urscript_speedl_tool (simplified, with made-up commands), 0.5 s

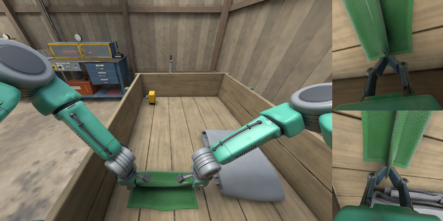R 132 573 223, 0 100 9, 0 -9 100, 5. L -153 573 226, 0 100 9, -1 9 -100, 6. Base. Camera 1213, 0 58 82, 100 0 0

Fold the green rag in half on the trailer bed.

right: speedl(in_tool([0.003, -0.082, 0.070, -0.07, 0.00, 0.00]), a=5)
right: rq_move(249)
left: speedl(in_tool([-0.002, 0.084, 0.071, 0.07, 0.00, 0.00]), a=5)
left: rq_move(243)
set_base([0.000, 0.000, 0.000])
